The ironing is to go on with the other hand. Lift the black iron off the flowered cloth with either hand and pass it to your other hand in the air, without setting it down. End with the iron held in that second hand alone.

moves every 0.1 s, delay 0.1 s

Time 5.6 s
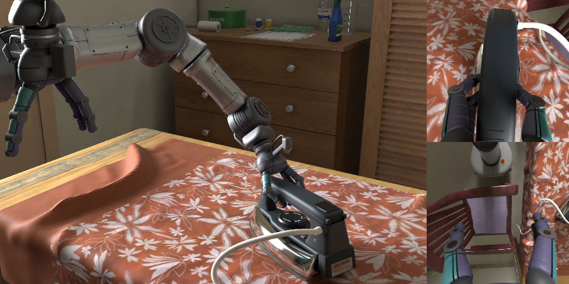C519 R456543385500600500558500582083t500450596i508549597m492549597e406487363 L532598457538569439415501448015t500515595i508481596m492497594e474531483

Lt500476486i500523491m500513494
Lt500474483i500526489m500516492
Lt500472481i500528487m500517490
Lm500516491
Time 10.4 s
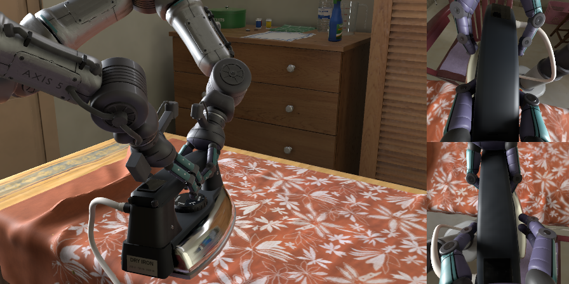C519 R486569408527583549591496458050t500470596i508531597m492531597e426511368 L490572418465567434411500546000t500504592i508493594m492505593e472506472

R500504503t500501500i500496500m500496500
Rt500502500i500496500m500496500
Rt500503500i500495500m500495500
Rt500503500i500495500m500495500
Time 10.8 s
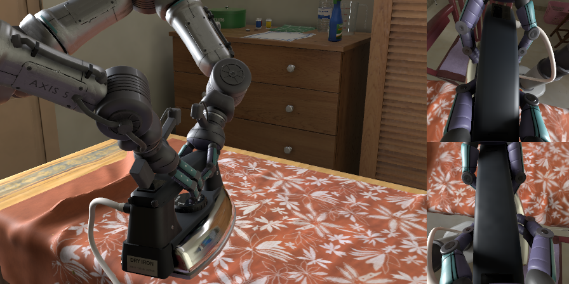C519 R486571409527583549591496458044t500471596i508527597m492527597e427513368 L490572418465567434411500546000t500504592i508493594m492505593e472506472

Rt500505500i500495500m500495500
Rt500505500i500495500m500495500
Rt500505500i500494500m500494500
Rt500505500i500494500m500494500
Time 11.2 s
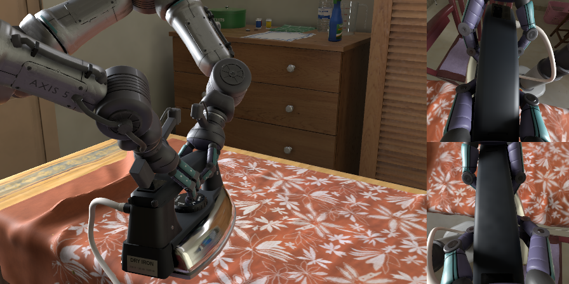C519 R486571409527583549591496458033t500477596i508521597m492521597e427513368 L490572418465567434411500546000t500504592i508493594m492505593e472506472

Rt500505500i500494499m500494499
Rt500505500i500494500m500494500
Rt500499500i500499500m500494500
Rt500499500m500495500
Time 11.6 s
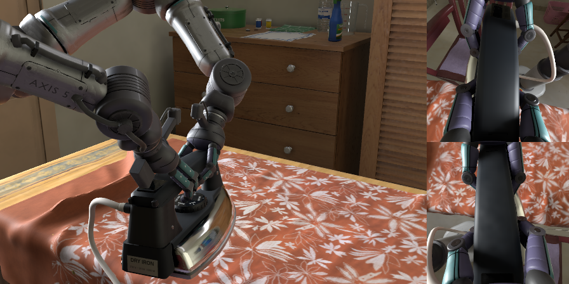C519 R486571409527583549590496458024t500481596i508517598m492514597e427513368 L490572418465567434411500546000t500504592i508493594m492505593e472506472

Rm500494500
Ri500499499m500494500
Rt500501500i500498499m500498500
Rt500513496i500489497m500492496
Rt500524490i500481493m500484491
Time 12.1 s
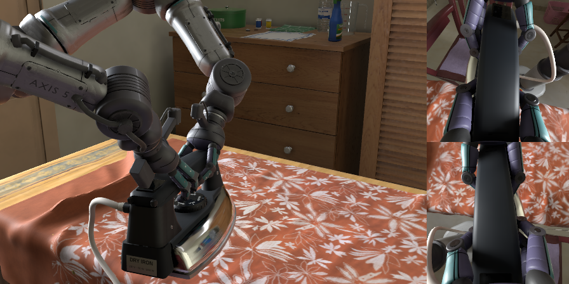C519 R486571408527583549590496458023t500479596i508517597m492509598e427513368 L490572418465567434411500546000t500504593i508493594m492505593e472506472

Rt500528484i500476489m500479487
Ri500477489m500481489 L499500500500500500500t500483489i500518490m500510495
Rt500524486i500478489m500482491 L500499501t500493496i500507497m500504498
Rt500524487i500480490m500484493 L500498502t500501500i500498501m500499500
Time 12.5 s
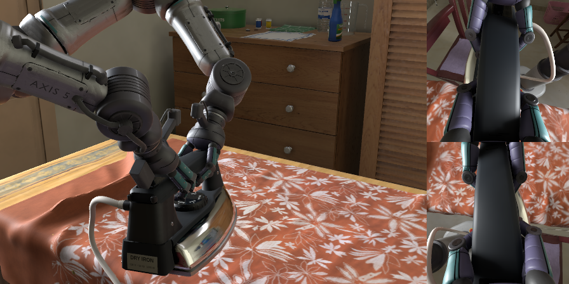C519 R486571409526583549591496458009t500487593i508510595m492503593e427514369 L490572418466567434411500546000t500503592i508495592m492505593e472506472

Rt500525485i500480489 Lt500501500
Rm500483492 Li500498501
Rm500483491 L500497502t500500499i500499500m500500499
R500497499 L500496503t500502500i500498500m500498500
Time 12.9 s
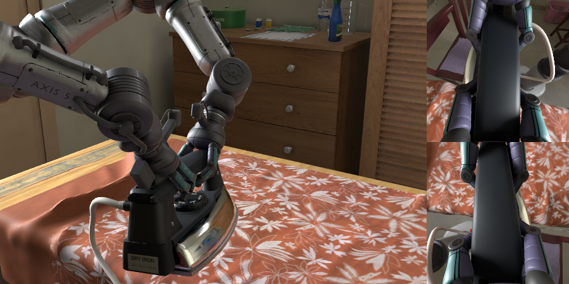C519 R486571409526583548591496458008t500487593i508510595m492503594e427514369 L490572418465567435411500546000t500506593i508492594m492503594e472506472

L501496504t500507501i500493501m500491501
Ri500482491 L501496504t500514501i500486501m500480502
L501496504t500519501i500481501m500471501
Ri500484492m500486493 L500496503t500516502i500478500m500477502
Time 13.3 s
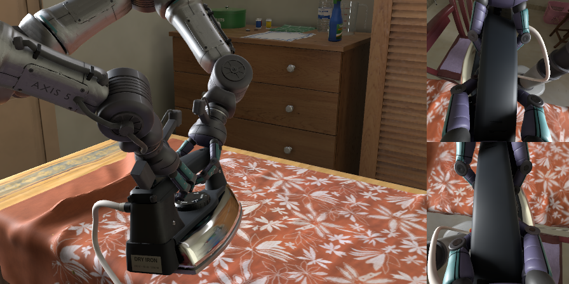C519 R486571409526583549591496458006t500487593i508508594m492501593e427514369 L490571419465567434411499546013t500513594i508484596m492495595e472505473

L500496503t500513501i500478498m500484501
L501497503t500510501i500488500m500489501
Ri500483491m500488494 L501497503t500511500i500494500m500489500
L500496503t500511500i500495501m500489500
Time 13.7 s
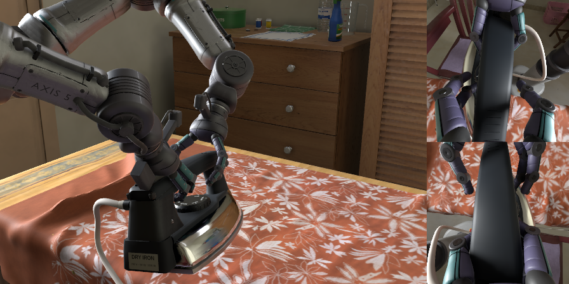C519 R486571409526583549591496458006t500487593i508508594m492501593e427514369 L491569421465567434411500546055t500531596i508460595m492471597e471505473

L500496503t500507500i500497501
L500496503t500503500i500500501
L501497503
L501496504i500503500m500499500
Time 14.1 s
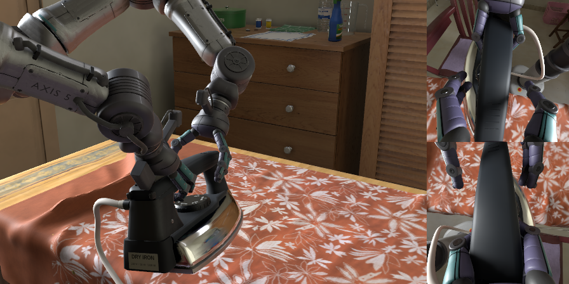C519 R486571409526583549591496458006t500487593i508508594m492501593e427514369 L492568422465567434411500546072t500541596i508456597m492461597e470504474

L502493507i500503500
L504489511
L507485519
L510481526
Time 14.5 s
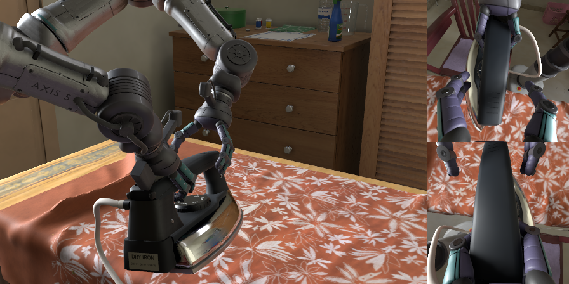C519 R486571409526583549591496458006t500487593i508508594m492501593e427514369 L493565425465567434411500546071t500541596i508459597m492460597e469503475

L511480530
L512481531
Rm500489495 L510485526
L507490519
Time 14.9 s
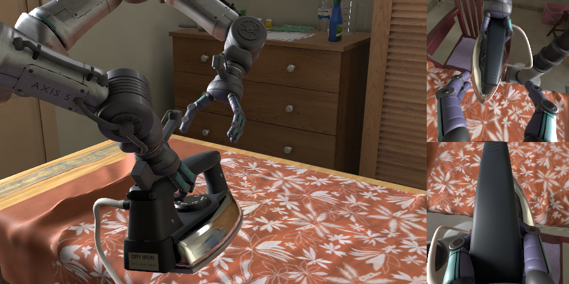C519 R486571409526583549591496458006t500487593i508508594m492501593e427514369 L498557437465567434411500546070t500541596i508460597m492460597e466502479

L504495510
hold
hold
L499500500
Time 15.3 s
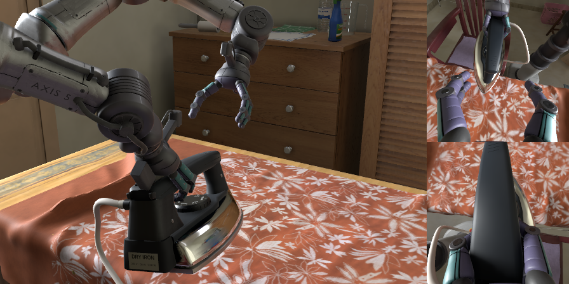C519 R486571409526583549591496458006t500487593i508508594m492501593e427514369 L500555442465567434411500546070t500541596i508460597m492460597e465503480

hold
hold
hold
hold
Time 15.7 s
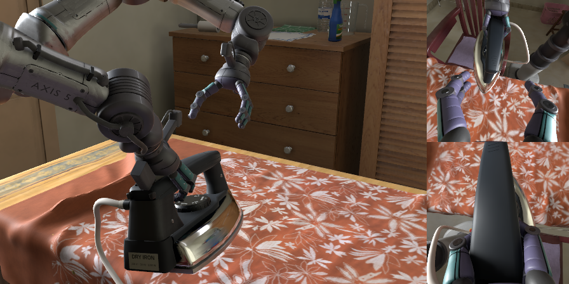C519 R486571409526583549591496458006t500487593i508508594m492501593e427514369 L500555442465567434411500546070t500541596i508460597m492460597e465503480

L499499500
hold
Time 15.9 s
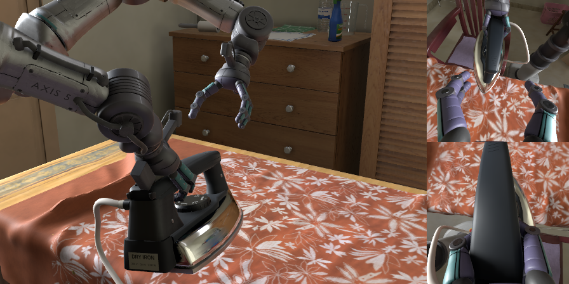C519 R486571409526583549591496458006t500487593i508508594m492501593e427514369 L500555442465567434411500546070t500541596i508460597m492460597e465503480

hold
hold
hold
hold
hold
Rt500525484m500489495
hold
hold
hold
hold
hold
hold
hold
hold
hold
hold
hold
hold
hold
hold
hold
hold
hold
hold
hold
hold
hold
hold
hold
hold
hold
hold
hold
hold
hold
hold
hold
hold
Rt500525483m500489496
hold
hold
Ri500483492m500487494
hold
hold
hold
hold
hold
hold
hold
hold
hold
hold
hold
hold
hold
hold
hold
hold
hold
hold
hold
hold
hold
hold
Rm500487493
hold
hold
hold
hold
hold
hold
hold
hold
Rm500489495
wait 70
done
